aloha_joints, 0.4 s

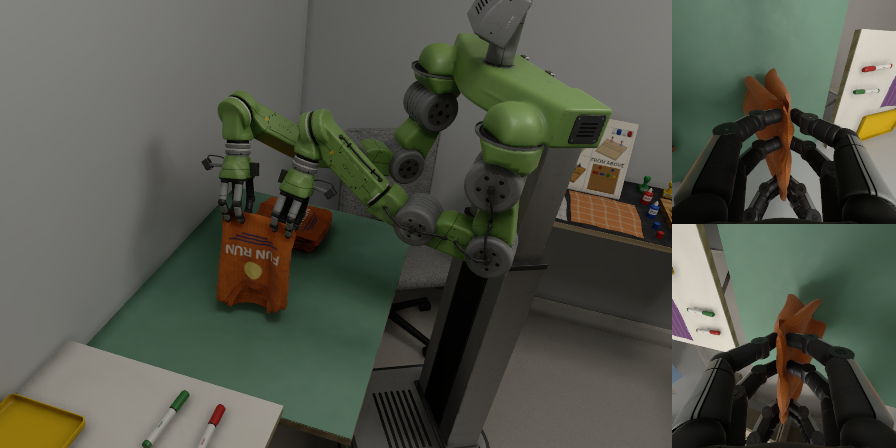R joints -7 19 69 33 140 152 -108, 592 -42 272, 3 37 -93, -45 -83 -34, 2, tips 18 -10 145, 18 8 144, -18 8 144, -18 -10 145. L joints -36 -11 94 43 84 162 12, 485 16 272, 29 23 -93, 45 83 34, 4, tips 18 12 145, 18 -8 144, -18 -8 144, -18 10 145. Torso joints 702. Base. Camera 657 1083 1001, -23 -81 -54, -97 20 10
[-0.628, -0.197, 1.643, 0.747, 1.469, 2.824, 0.201, 0.03, 0.018, 0.012, 0.145, 0.018, -0.008, 0.144, -0.018, -0.008, 0.144, -0.018, 0.010, 0.145, -0.124, 0.336, 1.206, 0.570, 2.447, 2.649, -1.892, 0.02, 0.018, -0.010, 0.145, 0.018, 0.008, 0.144, -0.018, 0.008, 0.144, -0.018, -0.010, 0.145, 0.702, 0.000, 0.000, 0.000]

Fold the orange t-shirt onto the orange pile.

[-0.661, -0.183, 1.645, 0.748, 1.464, 2.795, 0.176, 0.00, 0.018, -0.016, 0.129, 0.018, 0.027, 0.119, -0.018, 0.028, 0.118, -0.018, -0.029, 0.118, -0.080, 0.270, 1.264, 0.620, 2.455, 2.678, -1.872, 0.00, 0.019, 0.017, 0.129, 0.018, -0.028, 0.118, -0.018, -0.029, 0.118, -0.018, 0.028, 0.119, 0.702, 0.000, 0.000, 0.000]
